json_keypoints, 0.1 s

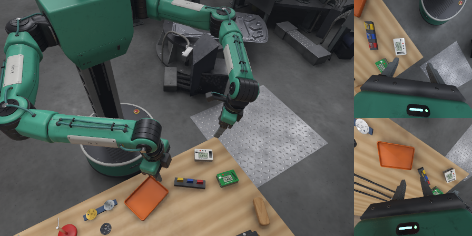R 747 -97 149, 13 11 -99, -54 84 3, 40. L 723 190 151, -14 -13 -98, -59 81 -2, 78. Camera 1021 -269 854, -48 39 -79, 60 80 4
{"right": {"points": [731.8, -110.9, 266.8, 763.2, -122.3, 147.7, 731.0, -71.9, 149.4]}, "left": {"points": [739.2, 205.1, 269.2, 693.7, 229.2, 150.3, 751.4, 150.1, 152.4]}}

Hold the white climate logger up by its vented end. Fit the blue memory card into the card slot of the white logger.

{"right": {"points": [751.8, -67.8, 244.1, 790.9, -70.8, 126.8, 751.1, -26.1, 127.7]}, "left": {"points": [763.0, 190.8, 229.8, 709.4, 204.4, 112.5, 779.5, 135.9, 113.5]}}
